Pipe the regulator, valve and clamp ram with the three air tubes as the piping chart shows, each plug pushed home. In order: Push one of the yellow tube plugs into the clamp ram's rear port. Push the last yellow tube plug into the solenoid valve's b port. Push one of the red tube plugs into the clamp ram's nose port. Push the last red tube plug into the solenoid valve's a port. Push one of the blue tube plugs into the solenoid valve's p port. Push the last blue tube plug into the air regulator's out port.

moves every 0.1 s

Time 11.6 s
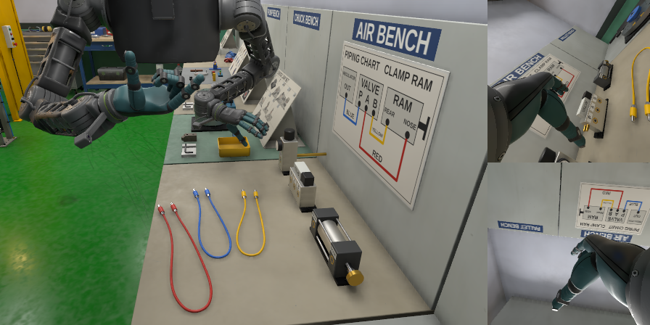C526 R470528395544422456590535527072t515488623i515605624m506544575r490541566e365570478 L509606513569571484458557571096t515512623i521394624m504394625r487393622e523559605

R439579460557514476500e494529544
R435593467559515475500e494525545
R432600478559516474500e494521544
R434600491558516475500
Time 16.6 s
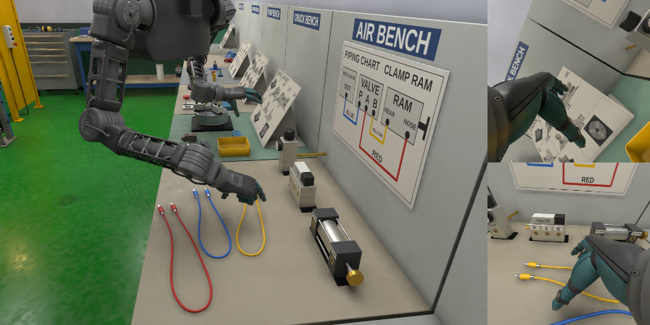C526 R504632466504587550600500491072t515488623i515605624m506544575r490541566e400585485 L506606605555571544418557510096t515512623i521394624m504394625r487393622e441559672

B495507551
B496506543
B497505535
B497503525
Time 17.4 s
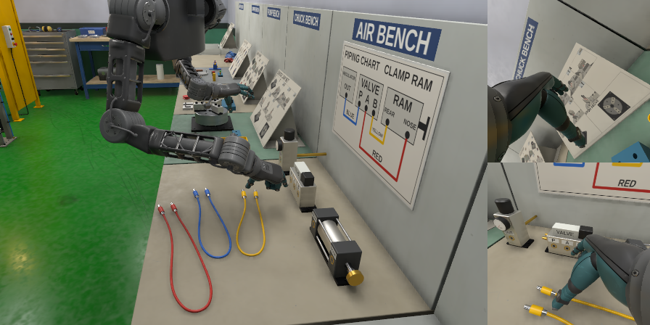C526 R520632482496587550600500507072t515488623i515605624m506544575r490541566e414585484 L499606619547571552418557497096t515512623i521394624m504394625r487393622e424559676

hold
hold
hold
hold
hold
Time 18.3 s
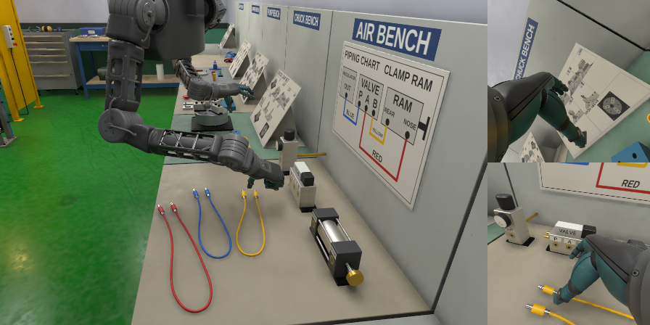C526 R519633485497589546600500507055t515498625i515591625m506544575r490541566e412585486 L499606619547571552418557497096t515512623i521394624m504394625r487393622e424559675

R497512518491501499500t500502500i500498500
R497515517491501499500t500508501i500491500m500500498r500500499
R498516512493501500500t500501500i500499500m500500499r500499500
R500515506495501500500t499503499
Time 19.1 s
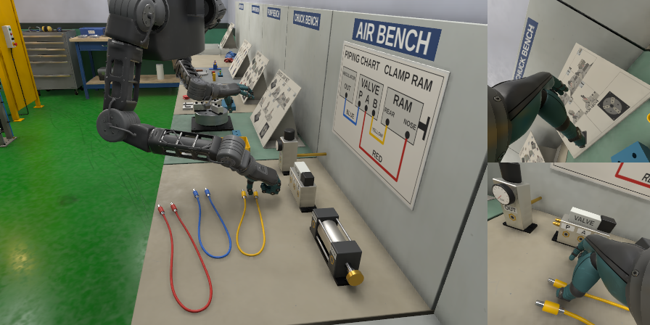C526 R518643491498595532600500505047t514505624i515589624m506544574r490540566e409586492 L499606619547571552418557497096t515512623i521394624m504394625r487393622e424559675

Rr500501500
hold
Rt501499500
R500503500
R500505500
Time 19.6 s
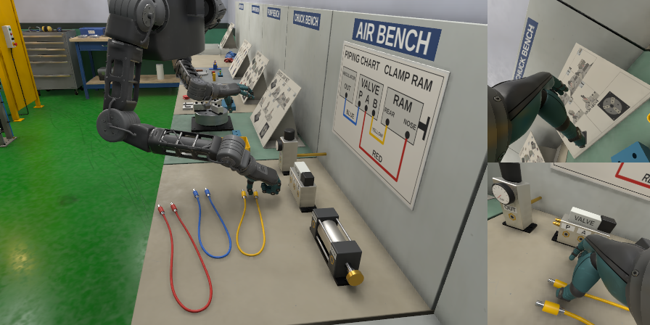C526 R518643491498595531600500505047t515504624i515589624m506544574r490541566e409586492 L499606619547571552418557497096t515512623i521394624m504394625r487393622e424559675

R500506500
R500505500
R500506500
R500506500
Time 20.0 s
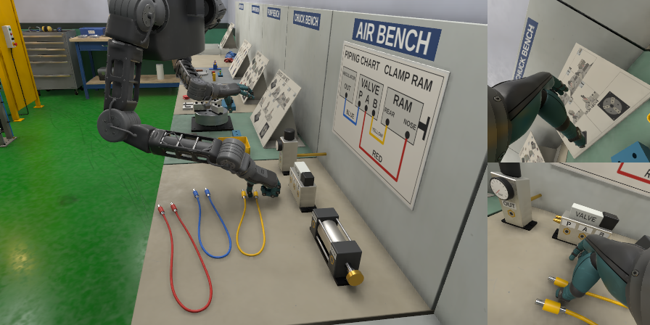C526 R518646491498595532600500505048t515504624i515589624m506544574r490541566e409586492 L499606619547571552418557497096t515512623i521394624m504394625r487393622e424559675

R500500500t497501500
hold
Rt499501500
Rt498501500
hold
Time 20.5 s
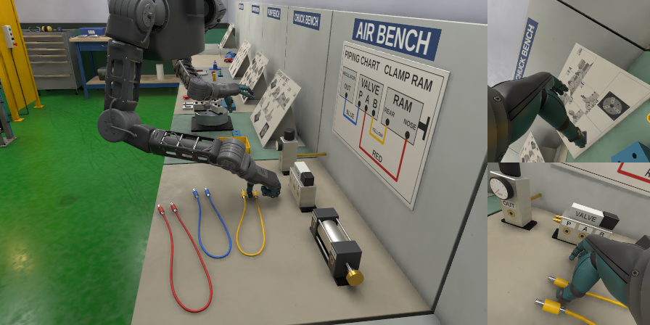C526 R518646491498595532600500505047t514504624i515589624m506544574r490541566e409586492 L499606619547571552418557497096t515512623i521394624m504394625r487393622e424559675

hold
R501500500t497501499
R503499500
R506499500
R509500500t503500500
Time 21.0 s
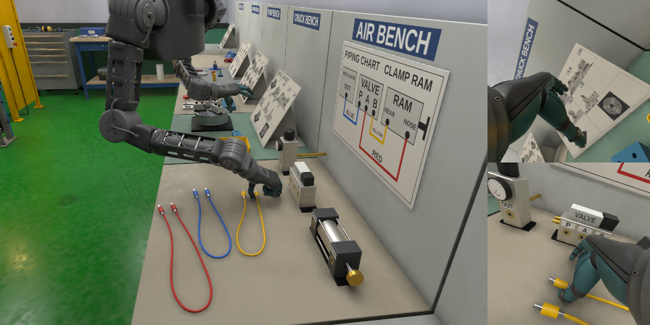C526 R520646491498595531600500505046t511505623i515589624m506544574r490541566e410586492 L499606619547571552418557497096t515512623i521394624m504394625r487393622e424559675

R509500500
R508500501t503499501
R505501500
R502502500
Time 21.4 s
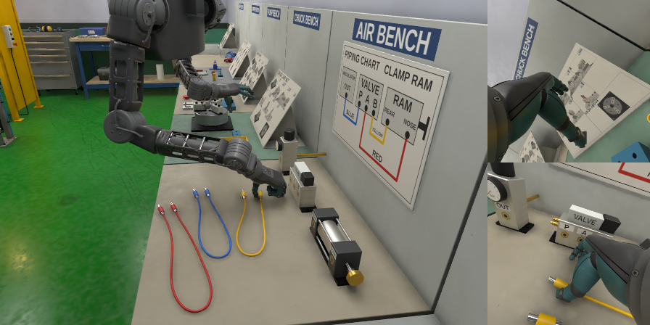C526 R523646491498595531600500505048t515504624i515589624m506544574r490541566e413587492 L499606619547571552418557497096t515512623i521394624m504394625r487393622e424559675

hold
Rt498501500
hold
Rt497501500
Rt500503498i500497495
R499502500500500499500t500505492i500496492
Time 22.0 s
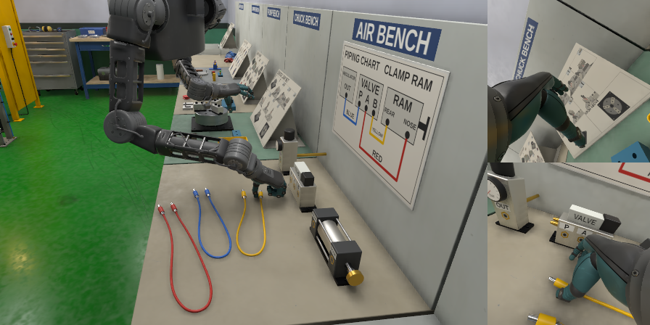C526 R523646491498595531600501505047t515504623i515588624m506544574r490541566e414587492 L499606619547571552418557497096t515512623i521394624m504394625r487393622e424559675

R498504501i500496492
R497504502501501500500t500503494i500496493
R497504502t501506491i500496492
R497504501500501500500t501506492i500496493
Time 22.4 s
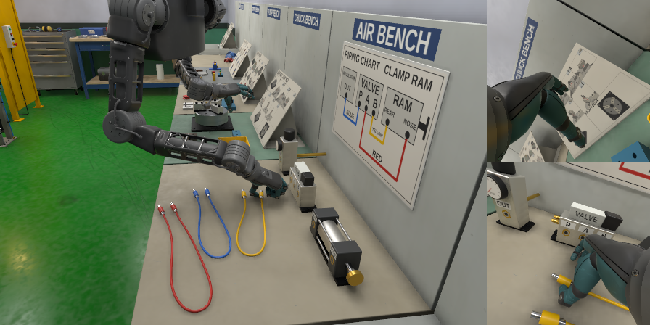C526 R522648492498595532600500504037t515510614i515581613m506544574r490541566e413587493 L499606619547571552418557497096t515512623i521394624m504394625r487393622e424559675

R497505501t501506493i501496495
R497505501500501499500t500504496i501495497
R497504501t501505498
R496502501500501500500i500495500
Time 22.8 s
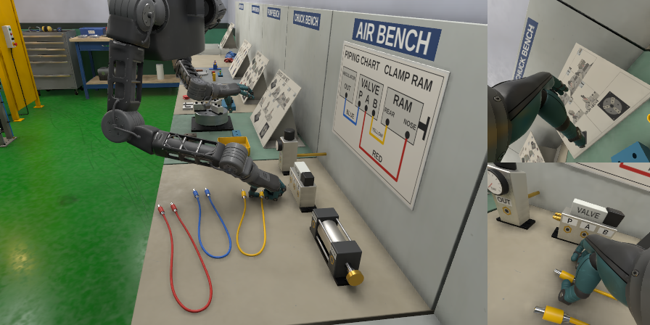C526 R520650493500595532600499503028t516517607i516576607m506544574r490541566e411587494 L499606619547571552418557497096t515512623i521394624m504394625r487393622e424559675

R496501501500502500500t501505499i501495500
R496500500t500504500
R496500500500501500500i501495500
R496499499t500502500i500495500
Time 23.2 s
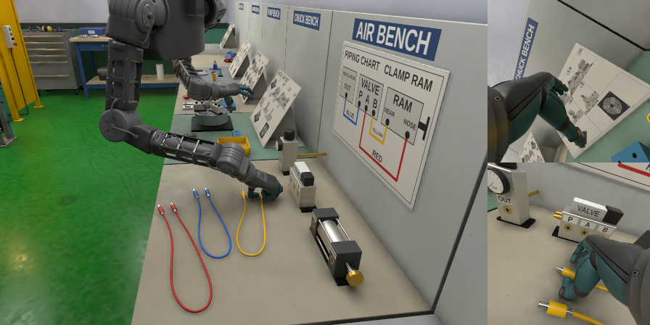C526 R519650493500595532600499501020t516522606i517570607m506544574r490541566e409587494 L499606619547571552418557497096t515512623i521394624m504394625r487393622e424559675

R496500500500501500500i500495500
R496500500500502500500t500503500i500495500
R496500500t501504500i501495500
R496500500500501500500t501504500i501495500
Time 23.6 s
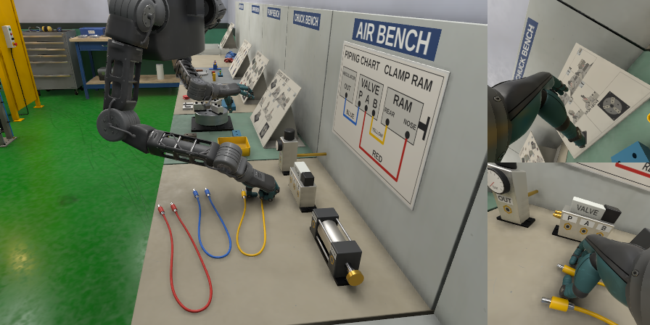C526 R517650493501595532600499499014t517525606i518564608m506544574r490541566e407587495 L499606619547571552418557497096t515512623i521394624m504394625r487393622e424559675

R496500500t501504500i501495500
R497500500500501500500t500504500i500495500
R498500500i500495500
R498500500t500504500i500495500
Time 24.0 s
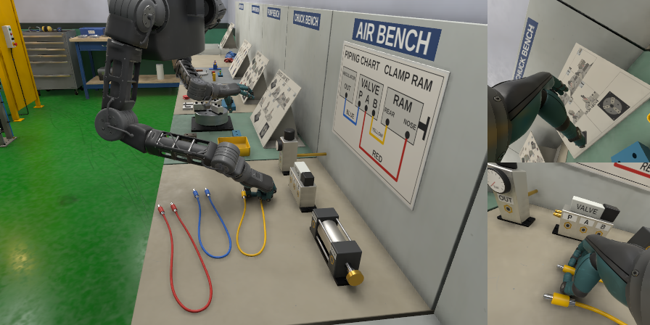C526 R516650493501595532600499498006t517530607i518559608m506544574r490541566e406586496 L499606619547571552418557497096t515512623i521394624m504394625r487393622e424559675

Rt500504500i501495500
Rt500502500i500499500
Rt501508496i502492495m500500499r500500498
Rt502517490i503484488m500500497r500500497
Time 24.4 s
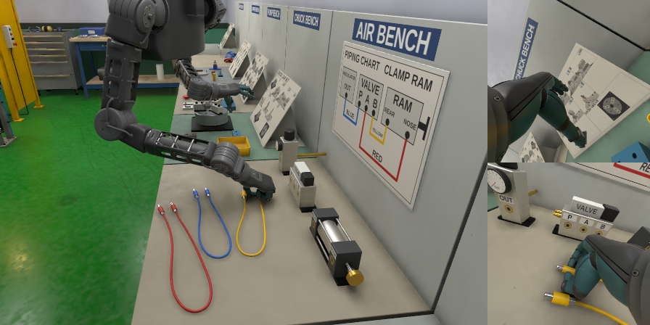C526 R515650493501595532600499498003t517532607i519557608m506544574r490541566e405586496 L499606619547571552418557497096t515512623i521394624m504394625r487393622e424559675

Rt503523485i505479483
Rt502521486m500500497r500500497
Rt503523485i505476482m500500497r500500497
R501499500t502519489i505479486m500500497
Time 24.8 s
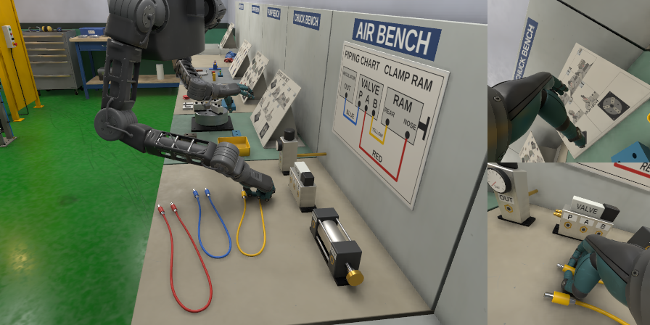C526 R515650493501595532600499498001t518534606i518557608m506544570r490541562e405586496 L499606619547571552418557497096t515512623i521394624m504394625r487393622e424559675

R501493500t501514492i504483489m500500497r500500497
R500486499500501500500t501510494i503487492m500500497
R500479495500504500500m500500497r500501497
R500474490501508500500m500500497r500501497
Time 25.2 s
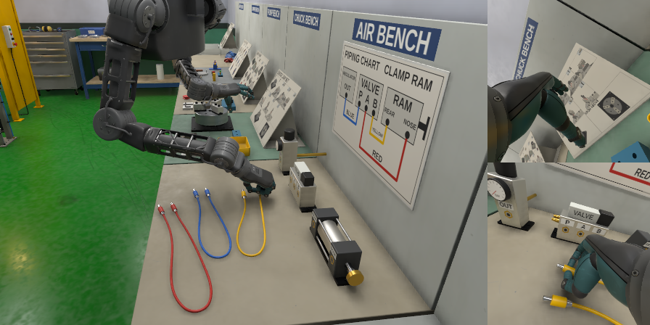C526 R516644492502595532600499495002t518534607i518557609m506544566r490541559e404586496 L499606619547571552418557497096t515512623i521394624m504394625r487393622e424559675

R501477484503513500500
R501483479504516500500m500501497r500501498
R502487476503518500500
R502489475503519499500e499501509
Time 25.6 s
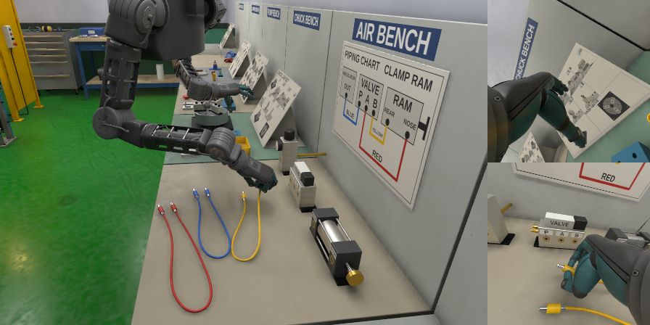C526 R516637485509593535597500476002t518534607i518557609m506544564r490542556e403587499 L499606619547571552418557497096t515512623i521394624m504394625r487393622e424559675

R502492476503519499500e498500504
R501494476502519499500e500501506
R502495476502519499500e500501503
R503496477502519499500e499499497
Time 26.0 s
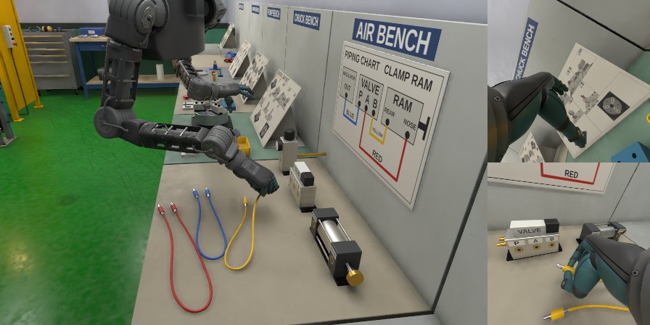C526 R518633474520592534587500450002t518534607i518557609m506545563r490542556e403587501 L499606619547571552418557497096t515512623i521394624m504394625r487393622e424559675

R503497476501519499500e502500498
R504499476500519500500t500510495r500501500e505502502
R505501477500519500500e507502500
R505503477499519501500t500511494i503486490e508501497
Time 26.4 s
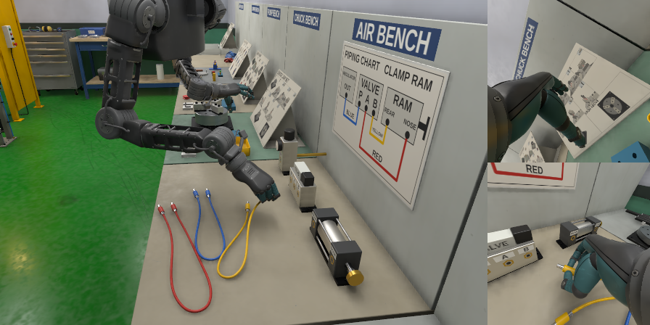C526 R520632464529591529569501428002t518533607i518557609m506545563r490543556e405587500 L499606619547571552418557497096t515512623i521394624m504394625r487393622e424559675

R505504477499519501500e510501495
R506506477499519502500e513502494
R507507477499519502500e518503497
R507508477499519503500e520503498
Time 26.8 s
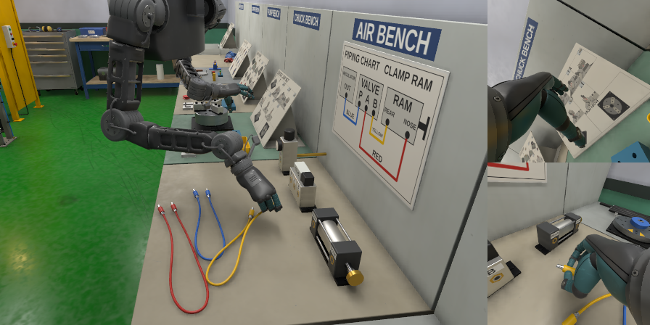C526 R523635452534592517543500410002t518533607i519557609m506545563r490543556e410588498 L499606619547571552418557497096t515512623i521394624m504394625r487393622e424559675

R507509478499519503500t501513493i503484489e521501493
R507509478499519503500t501514492e521500488
R506507479499517503500e521500492
R505506482499514502500e519499494
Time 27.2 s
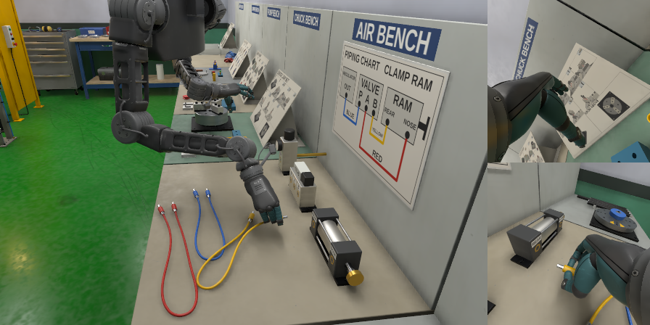C526 R526638443534594507520500402002t518533607i518557609m506545563r490543556e419588495 L499606619547571552418557497096t515512623i521394624m504394625r487393622e424559675

R504505488500510502500t500510495i503487491e514498493
R502503492500507502500e509498492
R501501496
hold
